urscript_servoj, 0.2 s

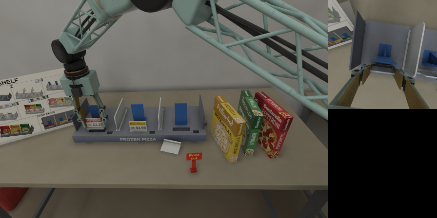R joints 30 59 61 -1 60 58, 901 -513 93, 0 -1 -100, -100 -3 0, 78. Torso joints 130. Base. Camera 494 153 625, 10 -82 -57, -100 -8 -6
servoj([0.5297, 1.0368, 1.0643, -0.0096, 1.0386, 1.0113])
rq_move(142)
set_torso([0.130])
set_base([0.000, 0.000, 0.0000])

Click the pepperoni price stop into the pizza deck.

servoj([0.5297, 1.0432, 1.0727, -0.0096, 1.0232, 1.0203])
rq_move(155)
set_base([0.000, 0.000, -0.0002])
